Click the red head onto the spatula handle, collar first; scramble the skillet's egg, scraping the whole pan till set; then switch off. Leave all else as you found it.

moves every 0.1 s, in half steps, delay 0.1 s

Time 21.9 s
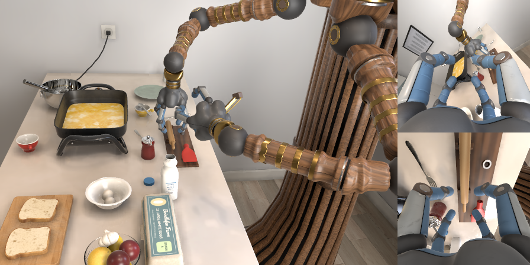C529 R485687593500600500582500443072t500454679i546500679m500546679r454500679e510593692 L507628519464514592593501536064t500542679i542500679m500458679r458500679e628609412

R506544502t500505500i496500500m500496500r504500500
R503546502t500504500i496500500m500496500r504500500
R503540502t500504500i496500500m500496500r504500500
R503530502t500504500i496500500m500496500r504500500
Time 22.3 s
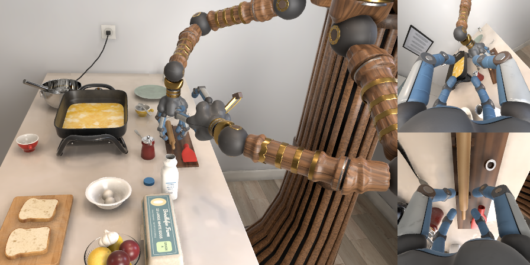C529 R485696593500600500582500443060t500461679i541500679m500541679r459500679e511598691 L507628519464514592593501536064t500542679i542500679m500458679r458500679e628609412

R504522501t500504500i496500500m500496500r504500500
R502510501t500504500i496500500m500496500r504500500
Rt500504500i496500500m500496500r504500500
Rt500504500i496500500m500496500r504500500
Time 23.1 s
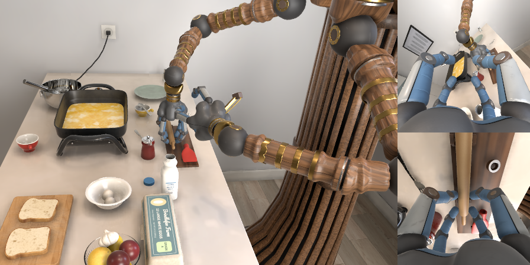C529 R485700593500600500582500443044t500468679i531500679m500531679r468500679e512601690 L507628519464514592593501536064t500542679i542500679m500458679r458500679e628609412

Rt500504499i497500498m500497498r503500498
Rt500507497i493500496m500492496r508501496
R502500501t500510496i489499494m499487494r514501494
R502498501 L500498503
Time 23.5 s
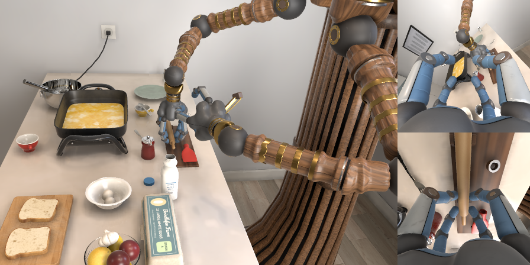C529 R485700593500600500582500443039t500470678i528501678m501529678r471499678e512601690 L507628519464514592593501536064t500542679i542500679m500458679r458500679e628609412

R502486501i490498495r511502495 L490502500502504501500
R502472501500502500500r509503496 L478506496504506501500
R502450501500506500500i490497496m496490496 L468508493504506501500
R500432500500514500500i490496496r509504496 L461510488504508501500
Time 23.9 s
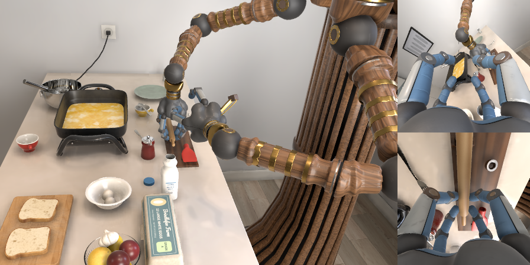C529 R485696593500600500582500442037t500471678i528502677m502527677r473498677e511600690 L503629518467511594594501533064t500542679i542500679m500458679r458500679e624611413

R493428500500542500500e496482505 L460510490506508502500e446520511
R486434495500568500500e498498499 L460510490506508502500
R482440494500582500500e500514493 L460510490504508501500
R484444495500588500500i490495495r509505496e503520490 L459510491504506501500e449534524
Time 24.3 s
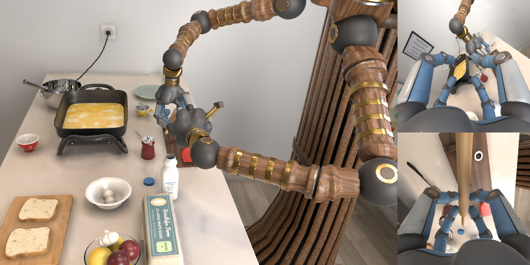C529 R483681592499600500554500416037t500471678i528502678m502527678r473498677e511597692 L494631515473507596596500527064t500542679i542500679m500458679r458500679e614616416

R483446492500590500500e501520486 L459510491506506502500e450544535
R483448489500590500500e497518480 L460512490506508502500e448534528
R484448485500590500500e491518475 L460512490504508501500e441518521
R486446479500588500500i490494495m495490495r508506496e487518467 L460510490504506501500e443520525
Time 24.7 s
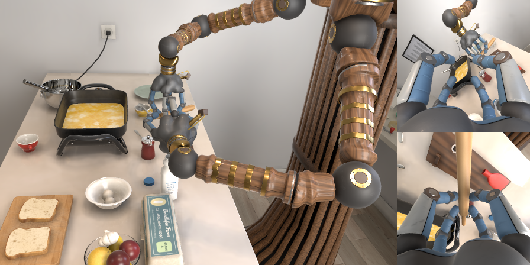C529 R478669590499600500488500401037t500471678i528502677m502527678r473498677e512601690 L485634512479503598598500521064t500542679i542500679m500458679r458500679e603623421

R485446473500588500500e482514461 L466508492504506501500e453526532
R488446466500590500500e478514453 L475506496504504501500e461520525
R490446460500590500500e476512446 L487502497502502501500e476506512
R491446453500590500500t500508496m494491496r509507496e472508441
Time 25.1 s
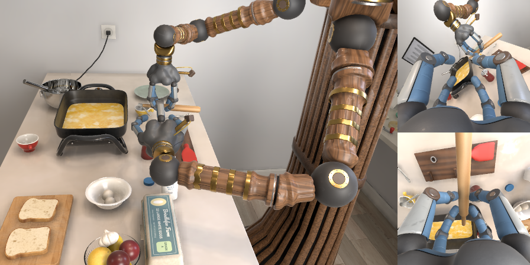C529 R475657583500600500427500431037t500471678i528501677m502527677r473498677e509605682 L478636510484499599599500516064t500542679i542500679m500458679r458500679e593627427

R490448447500588500500e470506434
R491448443500586500500e471504430
R493448440500586500500i490493495r509508496e472500425
R495448438499588502500e472492425
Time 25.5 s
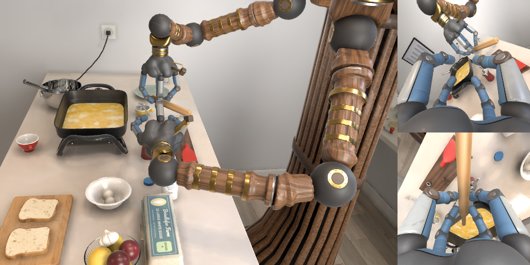C529 R472645571500600500400500492037t500471678i528502677m502527677r473499677e502606668 L478636510484500599599500516064t500542679i542500679m500458679r458500679e593628427

R494450442499582502500e465462443
R493454450499572502500e458426463
R497466465499552502500e465424480
R499480482497532500500i491492495m493490495e478444493
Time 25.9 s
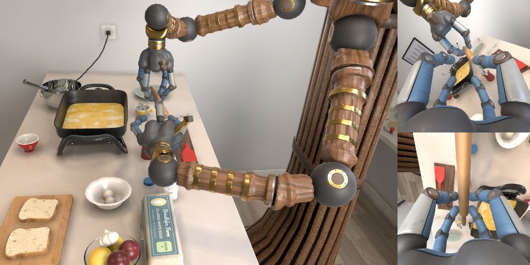C529 R470635558500600501413499549037t500471678i528502677m502528678r473499677e495598656 L478636510484499599599500516064t500542679i542500679m500458679r458500679e593627427

R499490494498516499500e488466499
Re497490500
hold
hold
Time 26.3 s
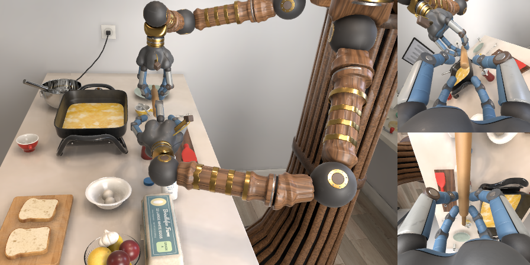C529 R470634556500600501419500558037t500471678i528501677m502528677r473499677e491589655 L478636510484500599599500516064t500542679i542500679m500458679r458500679e593627427

R503498502
R503498502499500502500
Rt501508496i491492496m492490495 L501500508t500496500i495500500m500505500r505500500
L500504520503500500500
L498504539t500496500i494500500m500505500r505500500
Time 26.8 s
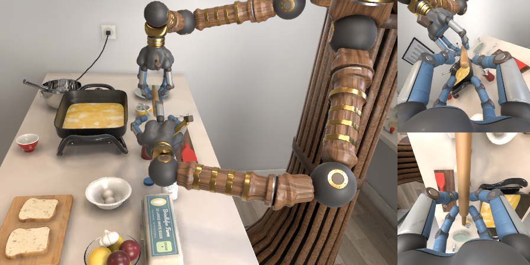C529 R470634556500600500419500558037t500471678i528501677m502528677r473499677e492590655 L477636510484500599599500516062t500541679i541500679m500459679r459500679e593628427

L494502561502498501500t500496500i494500500m500505500r505500500
L490500578t500496500i495500500m500505500r505500500e474514521
L487498586t500496500i494500500m500505500r505500500e465508519
L487496586t500496500i494500500m500505500r505500500e464508520
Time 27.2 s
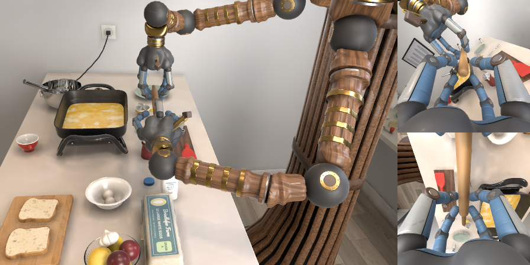C529 R470634556500600500419500558037t500471678i528501677m502528677r473499677e492590655 L476637522483498599599500517049t500535679i533500679m500466679r466500679e590631431

L489496583t500496500i494500500m500505500r505500500e465510523
L492496572t500496501i494500500m500505500r505500500e469508521
L497498550t500496501i494500500m500505500r505500500e475506516
L499498527t500495500i494500500m500506500r506500500e483502509
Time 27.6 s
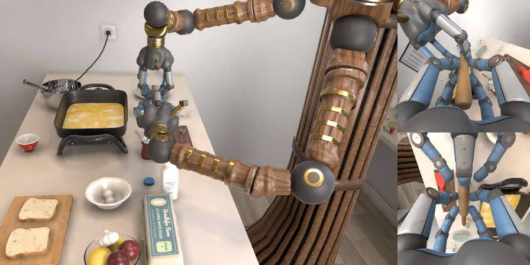C529 R470634556500600500419500558037t500471678i528501677m502528677r473499677e492590655 L473636540483498599599500517039t500530679i527500679m500472679r472500679e583633435

L501498511t500494500i494500500m500506500r506500500
L502498504t500494499i498500499m500506499r506500499
Lt500494500m500506500r506500500
Lt500494500m500501500r501500500
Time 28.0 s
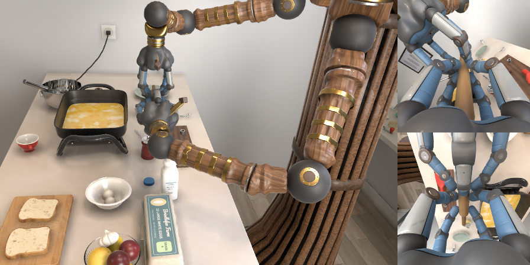C529 R470634556500600500418500558037t500471678i528501677m502528677r473499677e492590655 L472636543483498599599500517025t500523679i522500680m500478679r478500679e582633436

Lt500496498i490500496m500508496r507500496
Lt500492494i483500492m500515491r514500492
Lt500490493i481500491m500518490r516500491
Lm500516491
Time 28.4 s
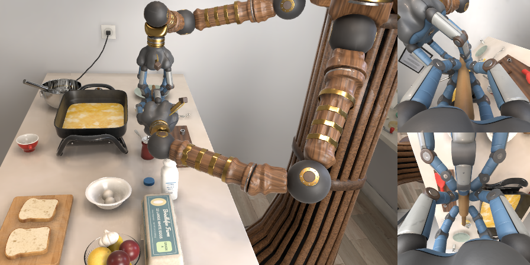C529 R470634556500600500419500558037t500471678i528501677m502528677r472499677e492590655 L472636543483498599599500517022t500521679i521500679m500479679r480500679e582633436

Rt501504498i495496498m496495498r505504498 Lm500516491r516500491
Rt500501500i499500500m500499500r501500500e496484502 Li482499491m500517491
Rt500499500i501500500m500501500r499500500 Lt500489494i482499490m500517490r517500490
Rt500498500i502499500m499501500r498501500
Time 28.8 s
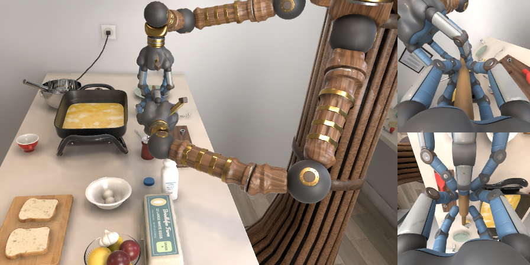C529 R470634556500600500418500558039t500470678i529502678m503528678r472498678e491589655 L472636543483498599599500517021t500521678i520500679m500480679r480500679e582633436

Rt500498500m499502500r498501500
Rt500498500i502499500m499503500r497501500 Lm501517490
Rt500494500i506499500m499507500r493501500
Ri506499500m498507500
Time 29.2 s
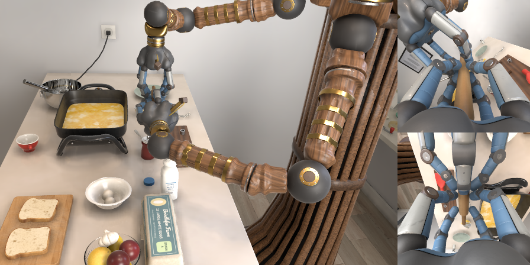C529 R470634556500600500418500558044t500467678i531502678m502531678r469499678e491588656 L472636543483498599599500517021t500521678i520500679m499480678r480500678e582633436

Ri505499501m499505501r495501501
Rt500498501i503499501m499502501
Re497490500
Re494480501
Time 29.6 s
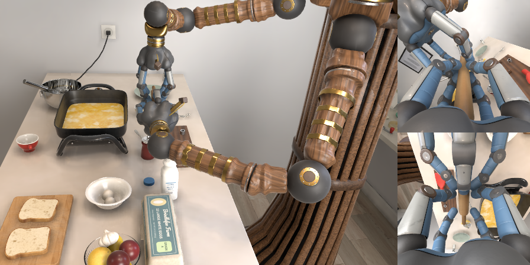C529 R470634556500600500418500558055t500463679i537500679m500537679r463500678e491588656 L472636543483498599599500517021t500521678i520500679m499480678r480500678e582633436

R502492504r499500500e494470505
R501480508e491454511 Li482500491r517498491
R503466515e491434518
R509454525e494420528
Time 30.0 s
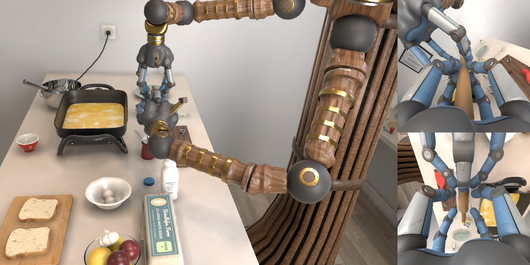C529 R470631557499600500419499558056t500462679i537500679m500537679r462500679e490581658 L472636543483498599599500517021t500521678i520500679m500480678r480500678e582633436

R526456532e502444534
R552472540e510478540
R578490550e515472552
R601498560e521472564
